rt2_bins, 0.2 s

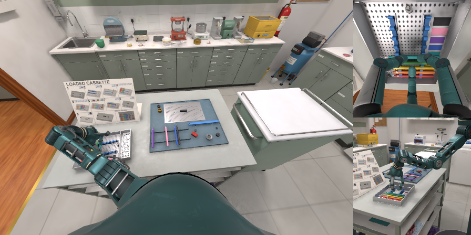R 389 469 58, -2 9 -100, -96 28 4, 26, tips 0 -21 153, 19 11 153, -19 11 153. Base. Camera 106 3 693, 63 2 -78, 3 -100 0

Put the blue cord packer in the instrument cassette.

0 130 122 136 127 128 128 217 128 128 128 128 129 129 127 129 129 128 128 128
